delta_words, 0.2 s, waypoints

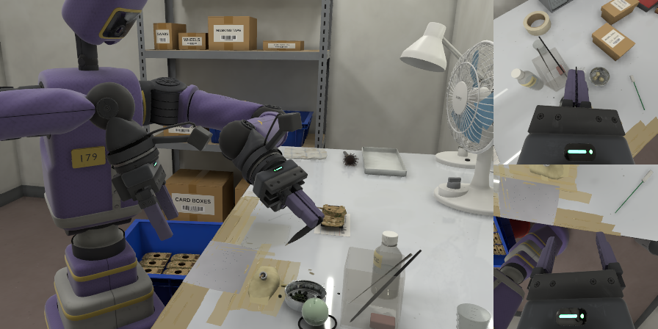R -114 250 572, 38 93 1, 4 0 -100, 60. L 92 235 553, 59 45 -67, -79 18 -58, 1. Camera 397, 0 28 96, 100 0 0

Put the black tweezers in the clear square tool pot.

R right 0 L right 20 up 12 near 2 tipnear 6 ccw 5 tipright 4 open 2
